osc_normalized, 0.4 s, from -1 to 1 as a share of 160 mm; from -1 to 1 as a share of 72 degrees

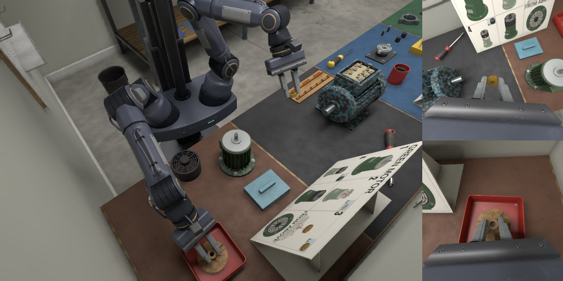R 768 -207 40, 59 19 -79, 31 -95 0, 25. L 495 230 225, 53 4 -85, -18 -97 -15, 25. Base. Camera 976 -234 795, -59 21 -78, 43 90 -9

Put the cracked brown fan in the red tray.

[-0.002, -0.001, -0.023, 0.002, -0.002, 0.000, 0.22, 0.000, 0.000, 0.000, 0.000, 0.000, 0.000, 0.70, 0.000, 0.000, 0.000]
